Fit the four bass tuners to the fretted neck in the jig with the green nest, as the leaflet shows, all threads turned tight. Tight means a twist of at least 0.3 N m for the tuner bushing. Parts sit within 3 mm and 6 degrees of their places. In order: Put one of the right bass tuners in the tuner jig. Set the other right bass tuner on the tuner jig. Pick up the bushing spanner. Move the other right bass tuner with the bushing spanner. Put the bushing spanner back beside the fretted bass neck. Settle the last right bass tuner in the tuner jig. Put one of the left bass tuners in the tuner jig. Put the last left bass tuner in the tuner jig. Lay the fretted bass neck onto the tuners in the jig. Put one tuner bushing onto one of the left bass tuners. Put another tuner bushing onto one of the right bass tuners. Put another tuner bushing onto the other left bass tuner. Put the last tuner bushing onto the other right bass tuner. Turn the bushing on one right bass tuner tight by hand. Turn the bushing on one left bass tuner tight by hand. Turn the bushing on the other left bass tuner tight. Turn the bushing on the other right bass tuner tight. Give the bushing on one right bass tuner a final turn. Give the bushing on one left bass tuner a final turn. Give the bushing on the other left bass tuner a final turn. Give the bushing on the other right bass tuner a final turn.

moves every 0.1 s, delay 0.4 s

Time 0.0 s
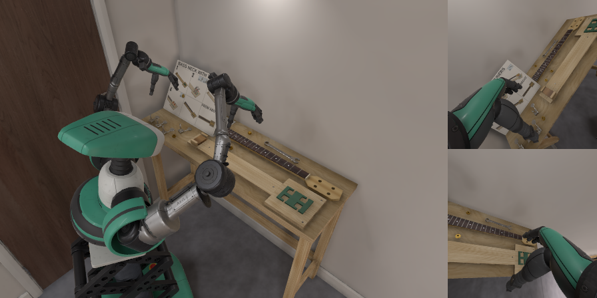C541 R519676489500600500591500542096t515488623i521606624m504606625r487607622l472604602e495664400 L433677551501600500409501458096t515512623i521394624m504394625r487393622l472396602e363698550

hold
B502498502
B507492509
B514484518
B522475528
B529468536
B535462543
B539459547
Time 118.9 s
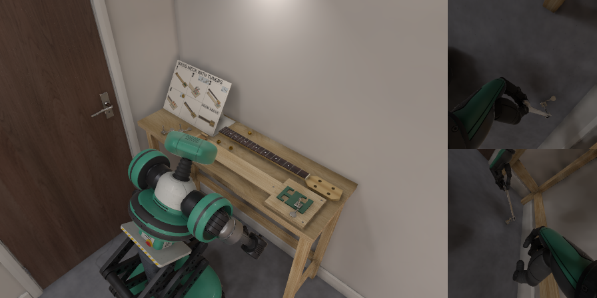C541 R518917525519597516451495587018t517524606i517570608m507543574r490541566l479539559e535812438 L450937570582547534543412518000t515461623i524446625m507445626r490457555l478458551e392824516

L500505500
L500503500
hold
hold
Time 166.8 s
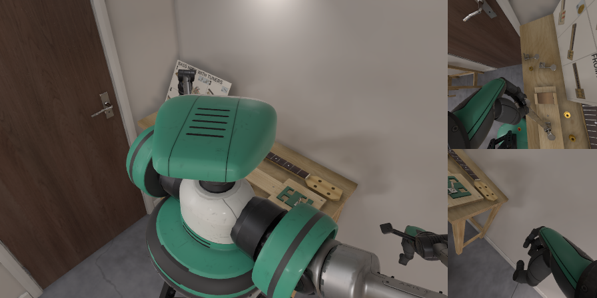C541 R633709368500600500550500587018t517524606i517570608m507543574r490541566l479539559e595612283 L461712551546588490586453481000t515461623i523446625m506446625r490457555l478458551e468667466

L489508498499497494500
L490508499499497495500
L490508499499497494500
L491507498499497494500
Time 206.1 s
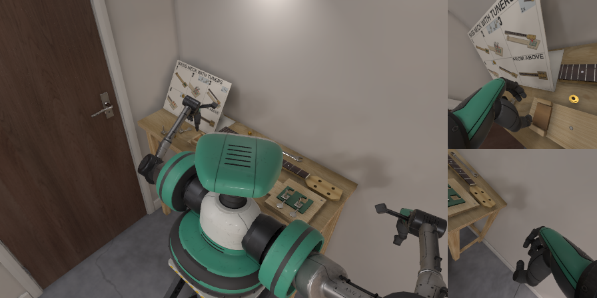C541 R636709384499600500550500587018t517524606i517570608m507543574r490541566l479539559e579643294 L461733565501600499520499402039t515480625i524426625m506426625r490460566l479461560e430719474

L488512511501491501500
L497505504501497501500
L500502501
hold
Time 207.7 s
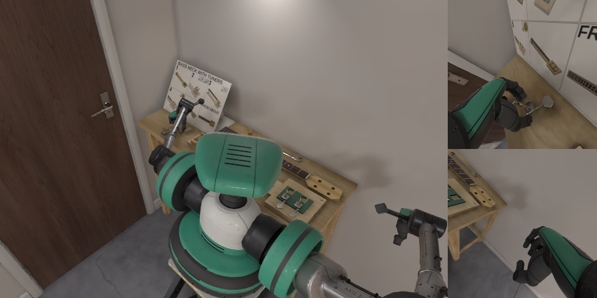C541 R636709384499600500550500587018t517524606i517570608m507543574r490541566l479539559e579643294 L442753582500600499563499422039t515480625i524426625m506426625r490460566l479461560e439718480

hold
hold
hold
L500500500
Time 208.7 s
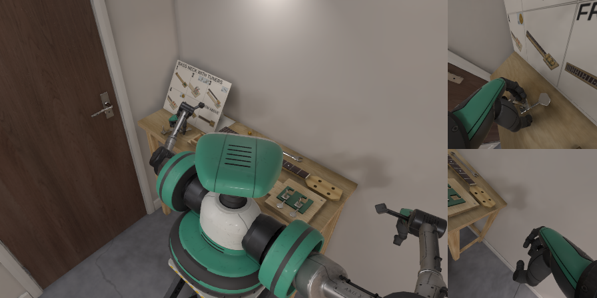C541 R635709384499600500550500587018t517524606i517570608m507543574r490541566l479539559e579643294 L442756582500600499563499422040t515481624i524426625m506426625r490460566l479461560e439719479

Lt500495500i500504500m500505500
hold
Lt500495500i500504500m500505500
Lt500495500i500504500m500505500
Lt500496500i500504500m500505500
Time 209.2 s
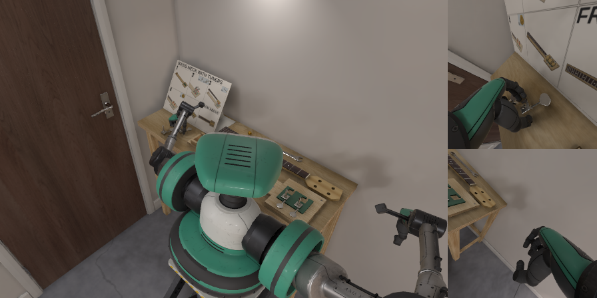C541 R636709384499600500550500587018t517524606i517570608m507543574r490541566l479539559e579643294 L442756581500600499563499422039t515480624i524427625m506427625r490460566l479461560e439719479

Lt500496500i500504500m500506500
Lt500500499i500504500m500501500
Lt500498499i500499500m500501499
Lt501488497i499504499m500506497r500499499l500500499
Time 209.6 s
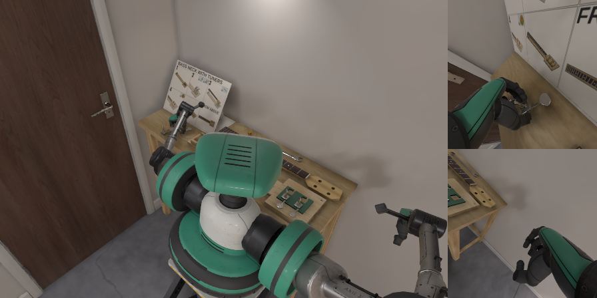C541 R636709384499600500550500587018t517524606i517570608m507543574r490541566l479539559e579643294 L442756581500600499563499422027t515474625i524432625m506433626r490460566l479461560e439719479

Lt502477494i499508498m499511496r500500497l501500497
Lt503471490i498514496m499514494
Lr500500497l501499497
Lm500515494r500500497l501499497
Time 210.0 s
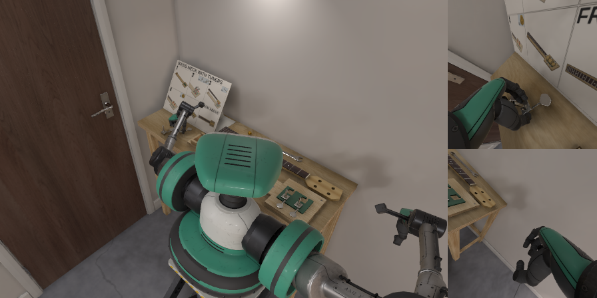C541 R636709384499600500550500587018t517524606i517570608m507543574r490541566l479539559e579643294 L442756581500600499563499422025t515474624i523433625m506434625r490460566l478461559e439719479

hold
Lr500500497l500500498
Lt502473490r500500497l500500498
hold
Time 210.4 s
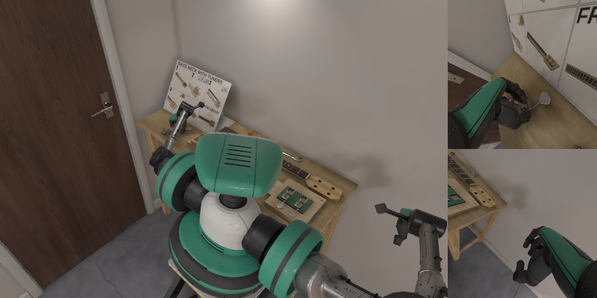C541 R636709384499600500550500587018t517524606i517570608m507543574r490541566l479539559e579643294 L442756581500600499563499422022t515471624i523434625m506435625r490460561l479460555e439719479

hold
Lr500499498l500499498
hold
hold
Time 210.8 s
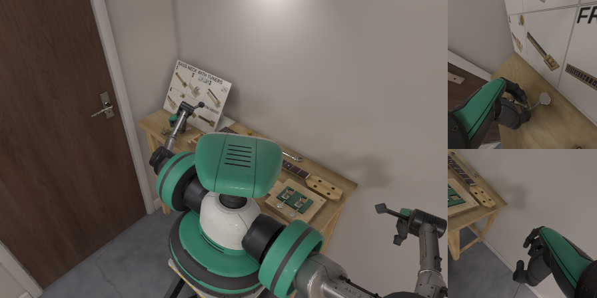C541 R636709384499600500550500587018t517524606i517570608m507543574r490541566l479539559e579643294 L442756581500600499563499422022t515471624i523434625m507435625r490460558l479460552e439719479

Lr499499499l500499499
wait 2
L501480500r500498499
L503461498e494487504
L513448489
L525451477
L539464466500499500500
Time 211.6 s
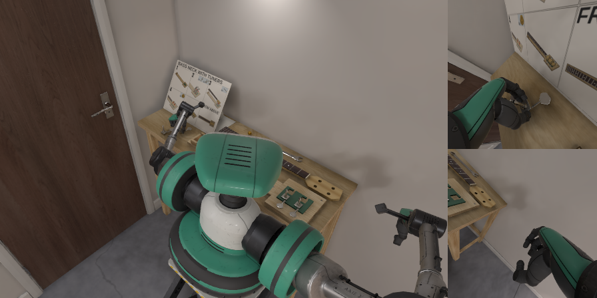C541 R635709384499600500550500587018t517524606i517570608m507543574r490541566l479539559e579643294 L442754581500600499563499422022t515471624i523434625m507435625r490458556l478458551e439718479

L548481459500498500500
L553495454
L553498454499498500500
L549500457
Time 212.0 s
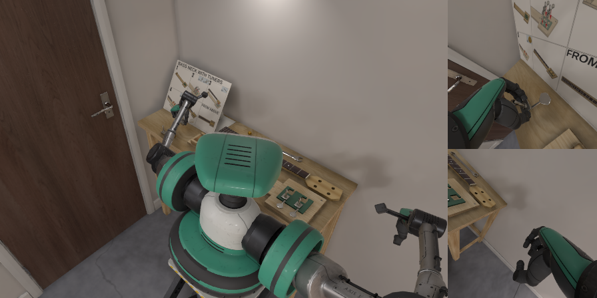C541 R635709384499600500550500587018t517524606i517570608m507543574r490541566l479539559e579643294 L451735574500600500563501423022t515471624i523434625m507435625r490457556l478458551e436716479

L546499461499499499500e507503501
L543499464499499499500e487475509
L541499465t501474490e478452516
L538501465e484446518
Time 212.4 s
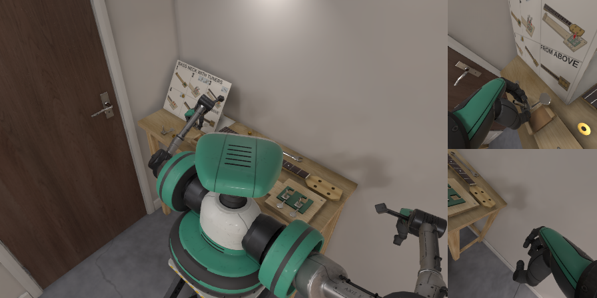C541 R636709384499600500550500587018t517524606i517570608m507543574r490541566l479539559e579643294 L474733554499600501565501424022t515471624i523434625m507435625r490457556l478458551e439723477

L537501466498498499500e496453516
L535500468e506459515
L534500469499498499500e512464514
L535500468e517467514
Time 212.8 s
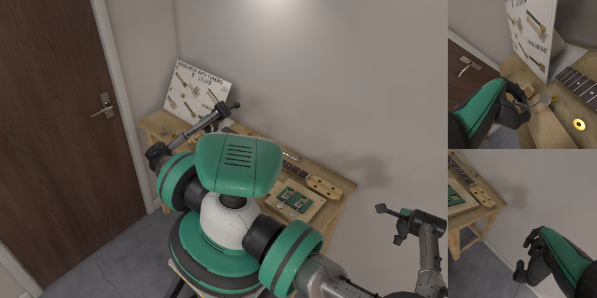C541 R635709384499600500550500587018t517524606i517570608m507543574r490541566l479539559e579643294 L491733540499600501566501425022t515472624i523434625m507435625r490457556l478458551e434709482

L536500468499499499500e524468514
L538499467499499499500e529471513
L543498463e538471512
L549499458500498500500e548472511
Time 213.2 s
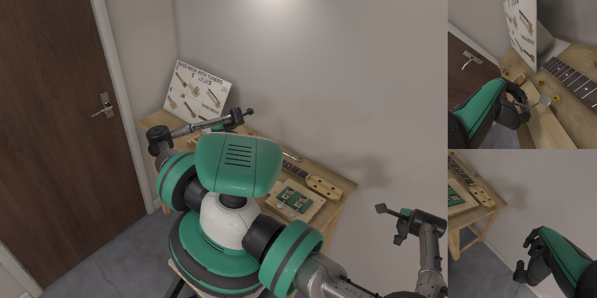C541 R636709384499600500550500587018t517524606i517570608m507543574r490541566l479539559e579643294 L503734529499600500568501426022t515472624i523434625m507435625r490457556l478458551e439694488

L552498454500498500500e556471508
L554499453499498500500e560471503
L554499454e562468496
L554498454499499500500e567463487
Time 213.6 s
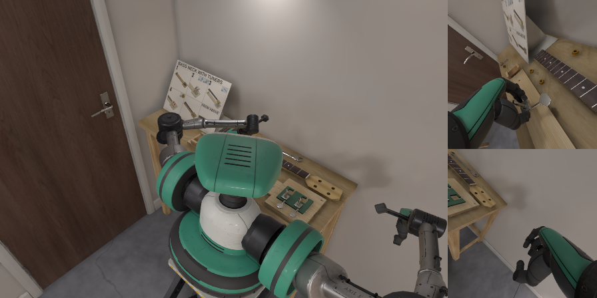C541 R635709384499600500550500587018t517524606i517570608m507543574r490541566l479539559e579643294 L520733515500600500569500428022t514472624i523434625m507435625r490457556l478458551e453682493

Re500498500 L553499453500498500500e567463478
L553499453e565473473
L553499454500498499500e561491472
L553499454e557502471
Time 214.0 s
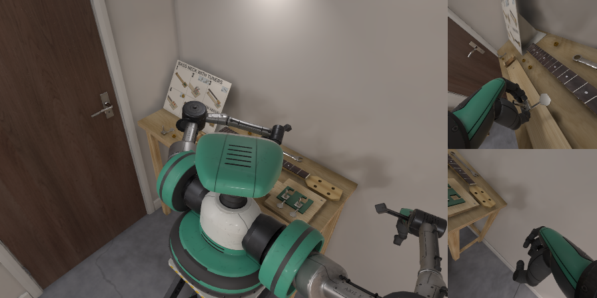C541 R636709384499600500550500587018t517524606i517570608m507543574r490541566l479539559e579643294 L542733496499600500571500429022t514472624i523434625m507435625r490457556l478458551e479670492

L553500454499499499500e554509467
L553501454499499499500e553513462
L547510458e546520463
L539521464500499499500e537534469
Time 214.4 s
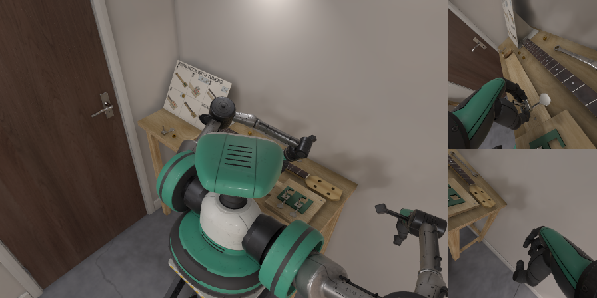C541 R636709384499600500550500587018t517524606i517570608m507543574r490541566l479539559e579643294 L563733477499600500573501431022t514472624i523434625m507435625r490457556l478458551e504664480

L524529478e522541483
L510531492e509540495
L501524501t503474491i499513496m498515494e501529502
L499513502e498517503
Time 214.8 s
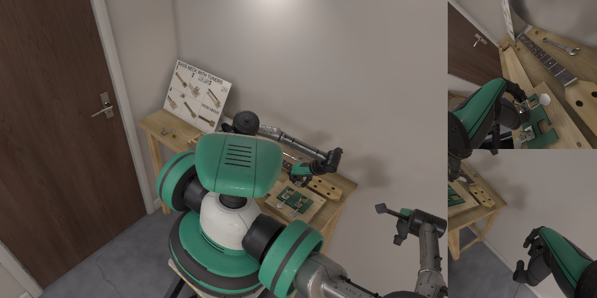C541 R636709384499600500550500587018t517524606i517570608m507543574r490541566l479539559e579643294 L583737460499600500574500433022t514472624i523434625m507435625r490457556l478458551e523672466

Le499508502
hold
L500500500
hold
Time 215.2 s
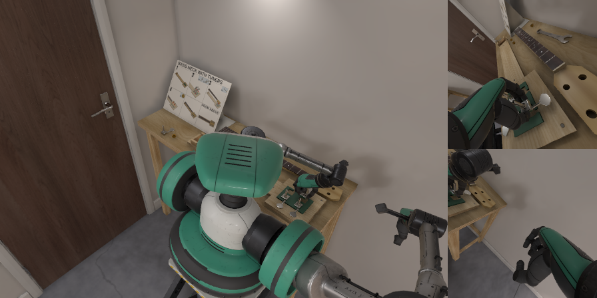C541 R635709384499600500550500587018t517524606i517570608m507543574r490541566l479539559e579643294 L585747458500600500574500433022t514472624i523434625m506435625r490457556l478458551e526684465

hold
hold
hold
L500501498506502500500
